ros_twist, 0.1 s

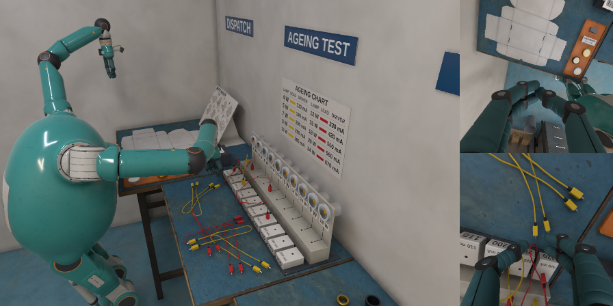R 566 -85 84, 8 3 -100, -14 99 2, 23, tips 0 -21 145, 12 20 146, -12 20 147. L 330 511 466, 0 0 -100, 0 -100 0, 0, tips 0 6 145, 12 -3 146, -12 -3 146. Base. Camera -40 -1202 824, 47 76 -45, 84 -54 -3

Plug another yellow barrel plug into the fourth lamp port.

right_twist: {linear: {x: 0.007, y: 0.002, z: -0.031}, angular: {x: -0.07, y: 0.04, z: 0.14}}
right_gripper: {position: 0.024}
right_thumb: {thumb_x: 0.000, thumb_y: 0.000, thumb_z: 0.000}
right_index: {index_x: 0.000, index_y: 0.000, index_z: 0.000}
right_middle: {middle_x: 0.000, middle_y: 0.000, middle_z: 0.000}
left_twist: {linear: {x: 0.000, y: 0.000, z: 0.000}, angular: {x: 0.00, y: 0.00, z: 0.00}}
left_gripper: {position: 0.000}
left_thumb: {thumb_x: 0.000, thumb_y: 0.000, thumb_z: 0.000}
left_index: {index_x: 0.000, index_y: 0.000, index_z: 0.000}
left_middle: {middle_x: 0.000, middle_y: 0.000, middle_z: 0.000}
cmd_vel: {linear: {x: 0.000, y: 0.000}, angular: {z: 0.00}}
